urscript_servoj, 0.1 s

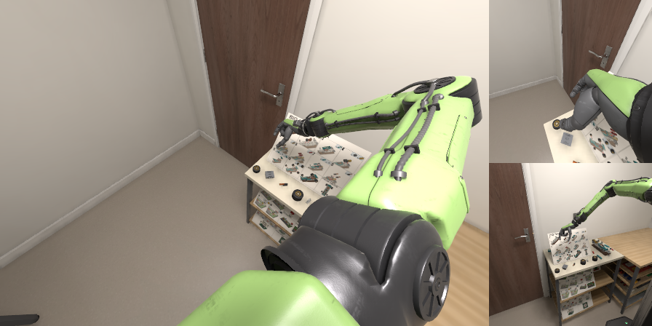R joints -44 95 90 0 139, 469 -507 292, 28 41 -87, 83 -56 0, 36, tips 15 11 124, 15 82 125, 6 43 74, -10 40 66. Torso joints 901. Base. Head -38 52. Camera 109 -47 849, 48 -38 -79, -61 -79 0
servoj([-0.7618, 1.6646, 1.5625, 0.0008, 2.4347])
rq_move(158)
set_thumb([0.015, 0.011, 0.124])
set_index([0.015, 0.082, 0.125])
set_middle([0.006, 0.043, 0.074])
set_ring([-0.010, 0.040, 0.066])
set_torso([0.901])
set_base([0.000, 0.000, 0.0000])
set_head([-0.6619, 0.9086])

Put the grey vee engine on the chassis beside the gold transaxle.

servoj([-0.7615, 1.6672, 1.5604, 0.0027, 2.4376])
rq_move(157)
set_middle([0.006, 0.043, 0.075])
set_ring([-0.010, 0.040, 0.067])
set_torso([0.894])
